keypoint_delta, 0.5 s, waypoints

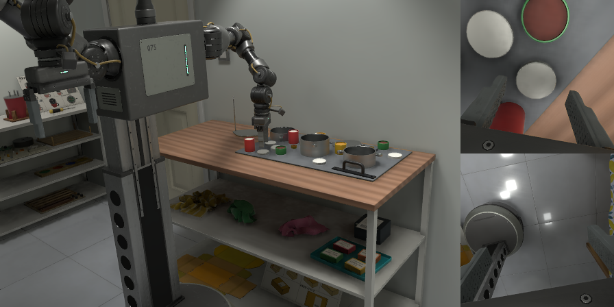R -347 206 877, 0 100 0, -63 0 -78, 110. L 108 577 1864, 0 100 0, -32 0 -95, 68. Base. Camera 1438, -2 32 95, 100 7 0

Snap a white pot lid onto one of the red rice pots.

R500500500 L498539503501500499499500499 B500500500
